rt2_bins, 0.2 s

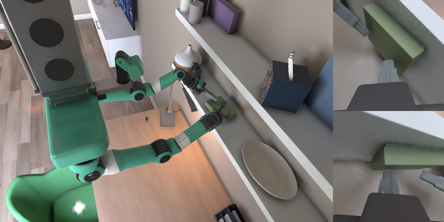R 702 -62 715, 78 44 -45, -43 89 14, 0. L 698 43 719, 70 -50 -51, -21 53 -82, 0. Base. Camera 57 -735 1624, 28 63 -73, 93 -38 4

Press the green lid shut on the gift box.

0 111 129 139 128 128 134 248 112 129 142 124 129 127 246 128 128 128
